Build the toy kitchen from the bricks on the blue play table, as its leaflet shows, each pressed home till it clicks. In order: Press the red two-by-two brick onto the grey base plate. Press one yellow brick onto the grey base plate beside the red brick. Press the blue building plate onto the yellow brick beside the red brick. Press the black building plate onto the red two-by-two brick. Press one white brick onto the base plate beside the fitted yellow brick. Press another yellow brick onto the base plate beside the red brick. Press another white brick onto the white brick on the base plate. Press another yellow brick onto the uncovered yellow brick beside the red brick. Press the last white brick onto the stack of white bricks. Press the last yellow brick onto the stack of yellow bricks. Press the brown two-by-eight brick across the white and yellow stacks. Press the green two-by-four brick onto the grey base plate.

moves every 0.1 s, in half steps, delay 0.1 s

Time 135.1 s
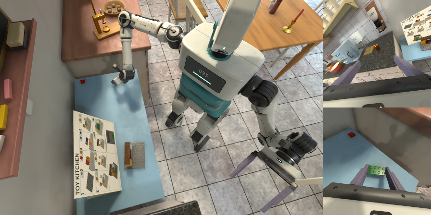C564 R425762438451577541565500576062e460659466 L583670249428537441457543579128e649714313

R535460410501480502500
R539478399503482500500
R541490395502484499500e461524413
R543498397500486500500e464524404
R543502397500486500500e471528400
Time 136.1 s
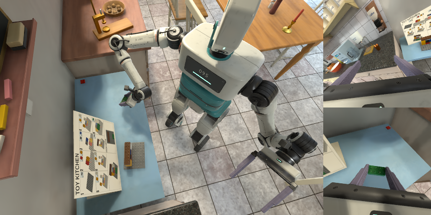C564 R447751384440577523536500593062e449670426 L583670249428537441457543579128e649714313

R544504395499484498500e519520405
R543504397499482498500
R543504397500482500500
R543504397500484500500
R544506395499484498500e539506415
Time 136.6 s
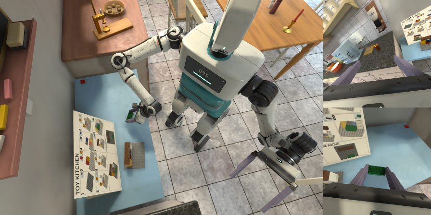C564 R458752355437576514521500598062e455675400 L583670249428537441457543579128e649714314

R544506395497484500500e543486409
R543504397497486500500e549486414
R543506397500488500500
R543510397500488500500
R542518399499484498500
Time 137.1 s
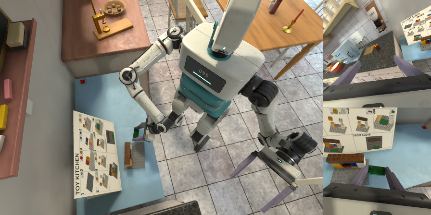C564 R470754327436576506509499600062e468675376 L583670249428537441457543579128e649714314

R539524407497480500500
R527532435497480500500
R514536463497484500500
R504530486499490498500
R500520497
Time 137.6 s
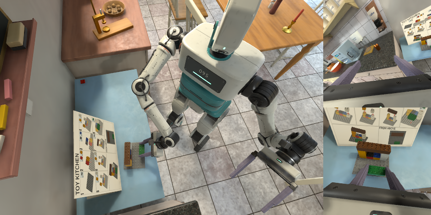C564 R478760307435576497495500600062e482679365 L583670249428537441457543579128e649714314

R500510500500500500500
hold
hold
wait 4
R497500500
R494502499
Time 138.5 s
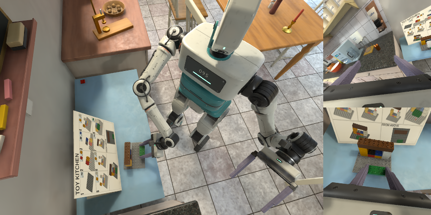C564 R479763306436577495492500600062e483680365 L583670249428537441457543579128e649714314

hold
R500502500
R500504500
R500506500
R500508500
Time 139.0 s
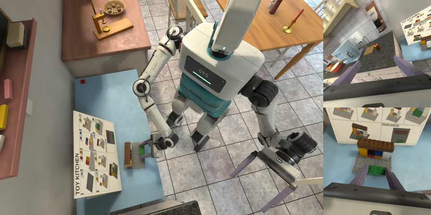C564 R478764305436577495493500600062e483681365 L583670249428537441457543579128e649714314

R503514500
R501520502500500497500
R501526502
hold
R501528502
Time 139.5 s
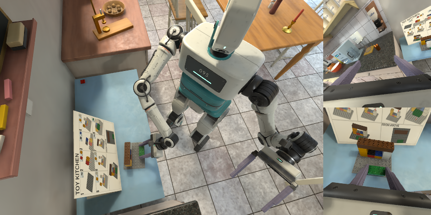C564 R478764305435576495493500600062e484681365 L583670249428536441457543579128e649714314

hold
hold
R501516502
R501504502502500499500
R501498502
R503494500
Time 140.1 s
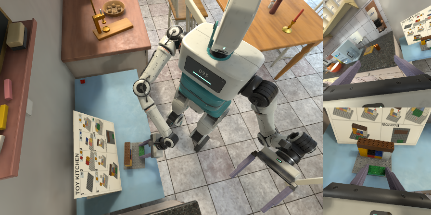C564 R478764305436576495493500600062e483681365 L583670249428537441457543579128e649714314

R500494500
hold
hold
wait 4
R502502499
R502504499
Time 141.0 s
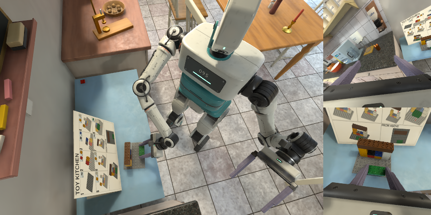C564 R478763306436576495493500600062e483680365 L583670249428537441457543579128e649714314

R502506499
R500506500
R500508500
R500512500499500498500
R500518500
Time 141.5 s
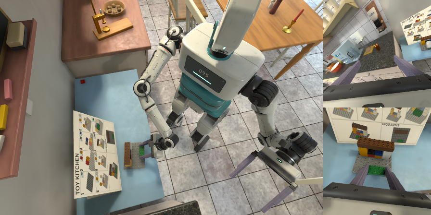C564 R478764305435576495493500600062e484681365 L583670249428537441457543579128e649714314

R500522500500500497500
R500522500
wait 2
R500522503502500496500
R500526503
hold
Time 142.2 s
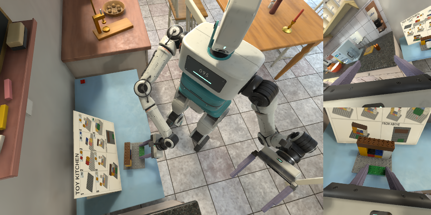C564 R478765305436576495493500600062e484682365 L583670249428536441457543579128e649714314

hold
R501514502500500497500
R501504502500500500516
R501502502
hold
hold
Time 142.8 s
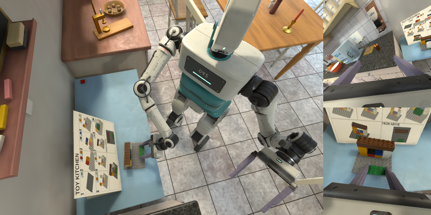C564 R478765305435576495493500600062e484682365 L583670249428537441457543579128e649714313

hold
hold
R500486500
R500468500
R503442500
R510420502
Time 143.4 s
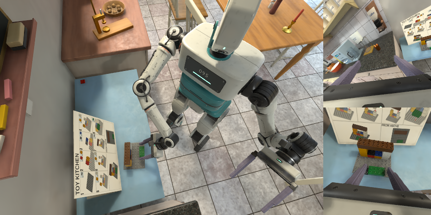C564 R478763305436576495493500600078e483680365 L583670249428537441457543579128e649714313

R528410509
R547412511e497452484
R560422514e511438473
R564436515e522430467
R548456512e523440474
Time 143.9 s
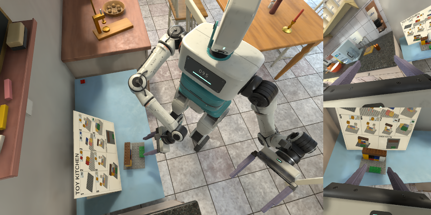C564 R488739308436577495493501600078e480667362 L583670249428537441457543579128e649714313

R530476509e517454483
R514490504
hold
hold
hold
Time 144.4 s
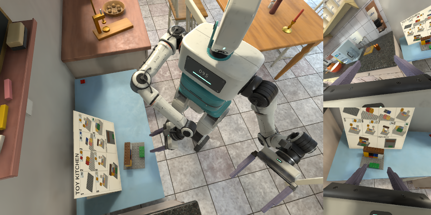C564 R495733310436576495493500600078e484657358 L583670249428537441457543579128e649714313

hold
hold
R500500500
hold
hold
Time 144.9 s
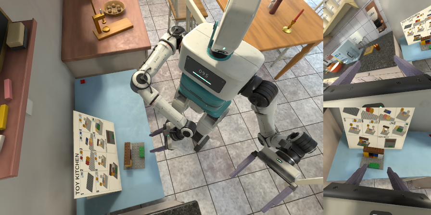C564 R495733310436576495493500600078e484657358 L583670249428537441457543579128e649714313

hold
hold
hold
hold
hold
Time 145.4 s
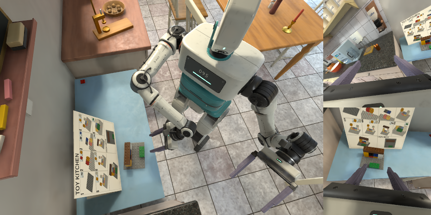C564 R495733310436576495493500600078e484657358 L583670249428537441457543579128e649714313

done
